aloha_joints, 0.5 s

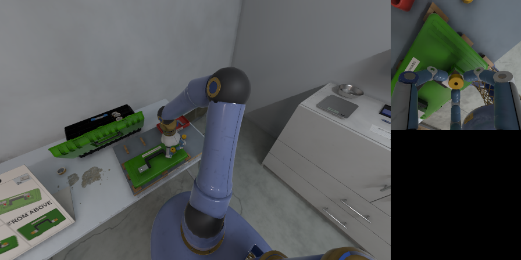R joints 68 29 55 124 -35 43 -174, 406 -131 79, 1 0 -100, -100 -7 -1, 33, tips 0 -25 133, 21 12 133, -21 12 133. Torso joints 450. Base. Camera -2 96 724, 49 -47 -73, -69 -72 0
[1.181, 0.514, 0.961, 2.164, -0.616, 0.753, -3.029, 0.23, 0.000, -0.025, 0.133, 0.021, 0.012, 0.133, -0.021, 0.012, 0.133, 0.450, 0.000, 0.000, 0.000]

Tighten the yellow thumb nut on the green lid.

[1.204, 0.538, 0.997, 2.163, -0.654, 0.771, -2.974, 0.16, 0.000, -0.019, 0.133, 0.017, 0.010, 0.133, -0.017, 0.010, 0.133, 0.450, 0.000, 0.000, 0.000]
